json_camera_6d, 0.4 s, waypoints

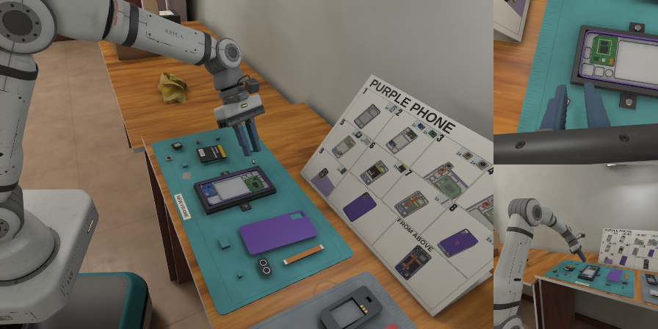R 12 -37 742, 31 92 24, -76 39 -52, 19. Base. Camera 513, 6 -75 -66
{"arm": {"position": [0.012, -0.037, 0.742], "rotation": [0.569, 0.024, -0.822, -0.764, 0.386, -0.517], "gripper": 0.019}, "base": [0.000, 0.000, 0.000]}

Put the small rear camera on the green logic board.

{"arm": {"position": [-0.003, -0.102, 0.825], "rotation": [0.749, -0.085, -0.657, -0.522, 0.535, -0.664], "gripper": 0.019}, "base": [0.000, 0.000, 0.000]}
